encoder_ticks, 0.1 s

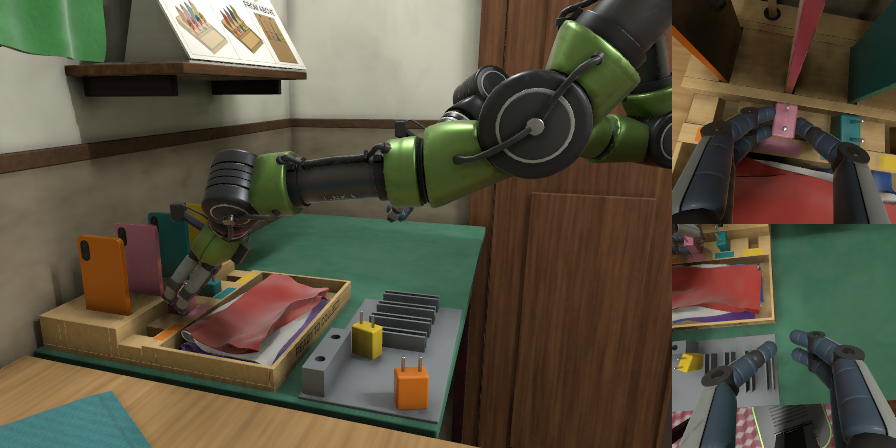R joints -13 -26 136 24 -65 104, 416 -138 157, 53 -14 -84, -26 -97 0, 14, tips 0 -16 145, 12 15 146, -12 15 147. L joints -13 31 51 48 -57 61, 738 -4 53, 56 -12 -82, -19 -98 1, 19, tips 0 18 145, 12 -17 146, -12 -18 146. Torso joints 678. Base. Camera 467 710 350, 6 -97 -25, -100 -6 -1
1901,1747,3591,2326,1309,3233,14,0,-16,145,12,15,146,-12,15,147,1896,2402,2634,2599,1396,2744,19,0,18,145,12,-17,146,-12,-18,146,678,0,0,2048

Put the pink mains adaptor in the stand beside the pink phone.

1901,1748,3591,2326,1309,3232,15,0,-17,146,12,15,147,-12,15,146,1896,2407,2611,2608,1407,2730,4,0,5,140,12,-3,142,-12,-6,142,678,0,0,2048
